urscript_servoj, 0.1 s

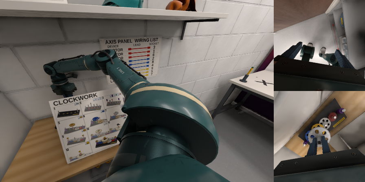R joints 103 42 -118 57 109 -80 91, 580 -388 928, -1 0 -100, -98 -17 1, 16. L joints 4 27 -48 115 18 -90 60, 292 112 664, 10 -6 -99, 13 -99 7, 110. Torso joints 366. Base. Head -72 34. Camera 57 -84 1312, 25 -79 -57, -95 -31 0
servoj([1.7935, 0.7398, -2.0566, 0.9970, 1.8983, -1.3947, 1.5837]) # right
rq_move(218) # right
servoj([0.0632, 0.4743, -0.8327, 1.9994, 0.3147, -1.5649, 1.0495]) # left
rq_move(0) # left
set_torso([0.366])
set_base([0.000, 0.000, 0.0000])
set_head([-1.2600, 0.6014])

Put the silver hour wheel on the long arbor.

servoj([1.7582, 0.7211, -2.0484, 0.9737, 1.8934, -1.3678, 1.5813]) # right
rq_move(255) # right
set_head([-1.2580, 0.6014])
